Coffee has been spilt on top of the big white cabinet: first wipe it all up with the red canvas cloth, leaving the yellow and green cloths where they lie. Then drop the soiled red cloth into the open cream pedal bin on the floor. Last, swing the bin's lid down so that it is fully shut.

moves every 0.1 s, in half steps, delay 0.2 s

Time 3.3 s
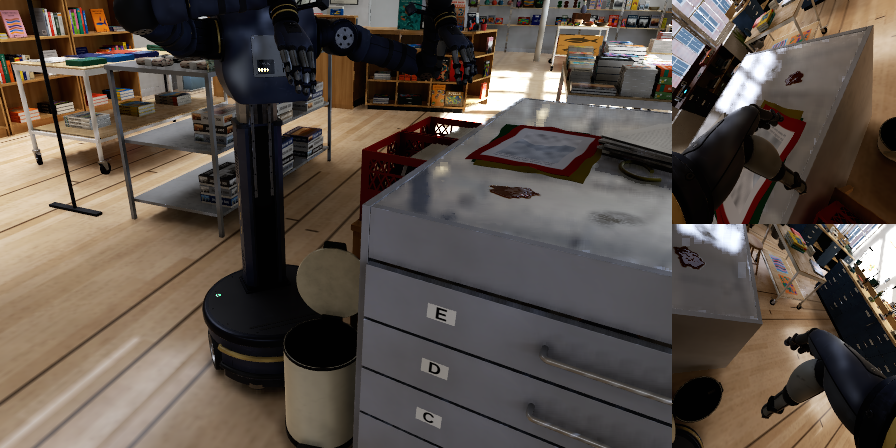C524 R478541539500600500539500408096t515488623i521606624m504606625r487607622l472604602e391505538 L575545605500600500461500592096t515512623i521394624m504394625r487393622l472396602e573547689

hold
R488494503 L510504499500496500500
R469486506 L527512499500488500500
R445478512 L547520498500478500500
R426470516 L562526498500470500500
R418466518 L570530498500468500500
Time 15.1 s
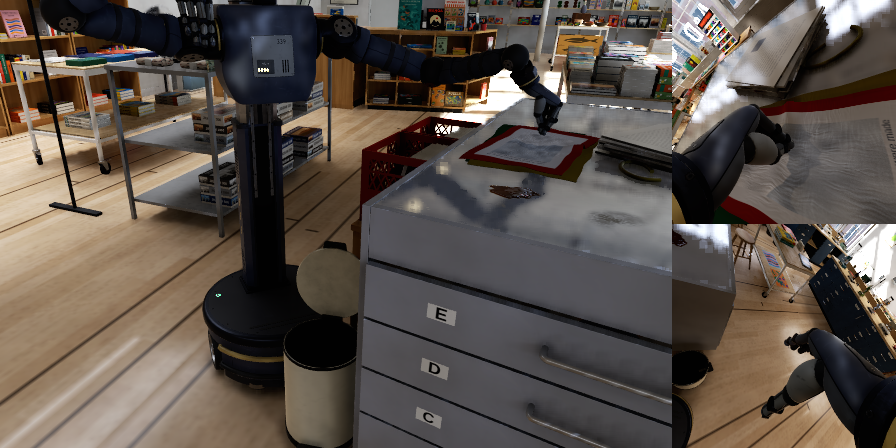C524 R422519551500600500539500408096t515488623i521606624m504606625r487607622l472604602e341505559 L646579602501600500400501508000t513452623i522453625m503453625r487453622l472451610e576551669

Lt500505501i501498501
Lt500500499i501501500
Lt500500499
Lt500499499
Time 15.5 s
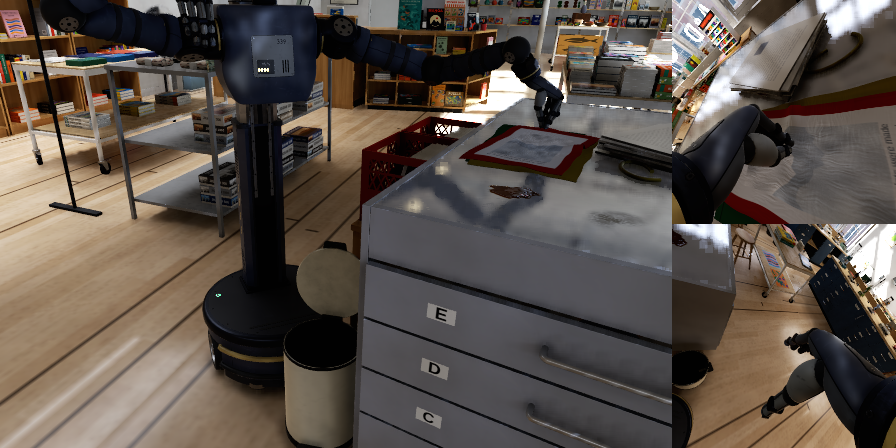C524 R422519551500600500539500408096t515488623i521606624m504606625r487607622l472604602e341505559 L646576602501600500400501508000t513457624i522449626m503450626r487450622l472447610e577549669

Lt500498500
Lt501497499m500500499
hold
Lt501499500
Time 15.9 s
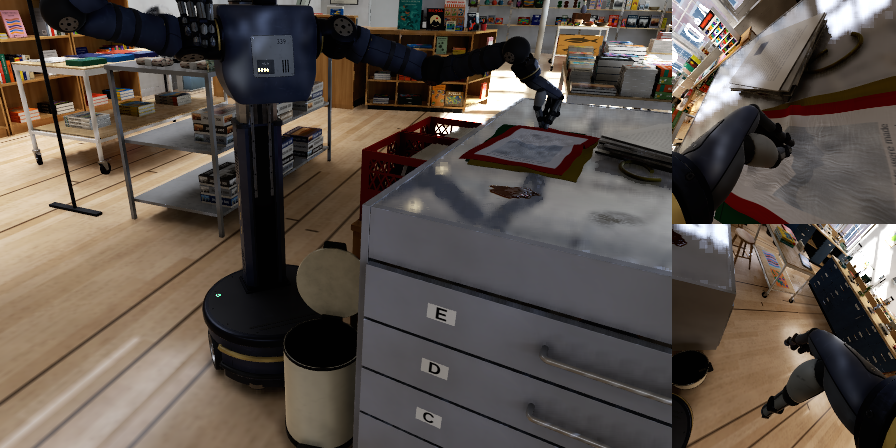C524 R422519551500600500539500408096t515488623i521606624m504606625r487607622l472604602e341505559 L646576602501600500400501508000t513457623i523450626m503449626r487449622l472447610e577549669

Lt501498500i499501500m500501500
Lt501497499
Lt501498499
hold
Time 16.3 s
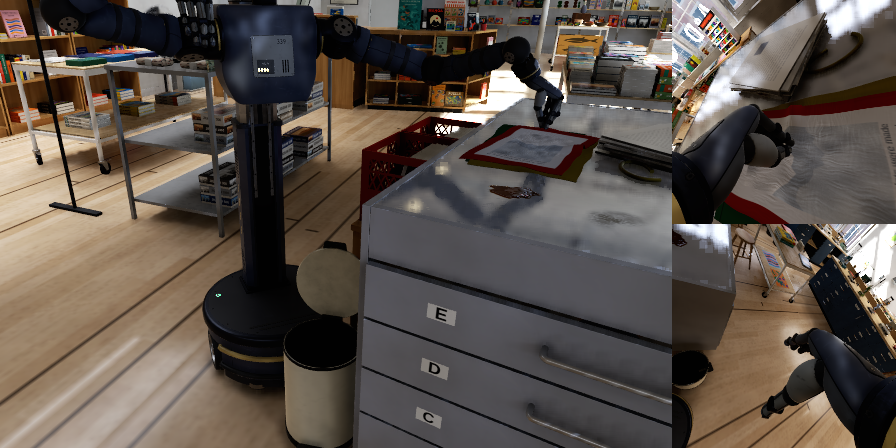C524 R422519551500600500539500408096t515488623i521606624m504606625r487607622l472604602e341505559 L646576602501600500400501508000t513457624i522449626m503449626r487449622l472447610e577549669

Lt501498499i500502499
L501502502t500507502i501492502m499492502r499490502l498491502
L499506502t500532504i502469504m498469504r499471504l496471501
L499508502t499552500i503450499m500450500r499456502l498459496
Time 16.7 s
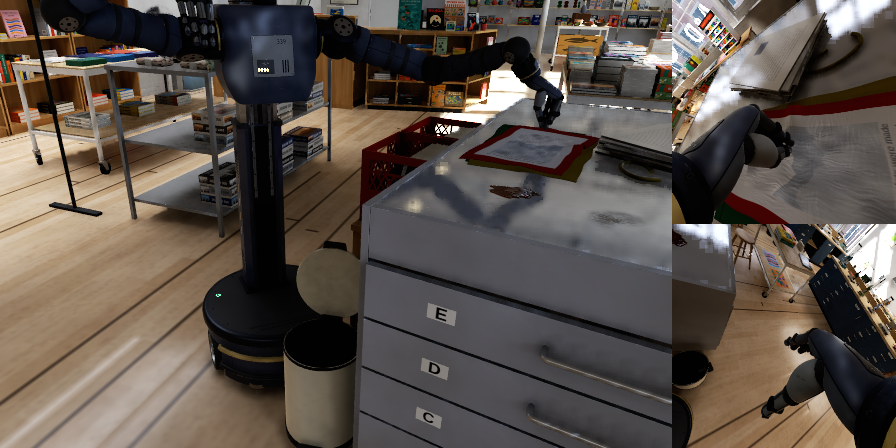C524 R422519551500600500539500408096t515488623i521606624m504606625r487607622l472604602e341505559 L646576602501600500400501508000t513457623i522449626m503449626r487449622l472447610e577549669

L499510502t501546497i500460497m502461499r501458498l501466494
L497510503i497475494
L497510503m501490497r501487496l503489495
L499510502499498498500l502493496
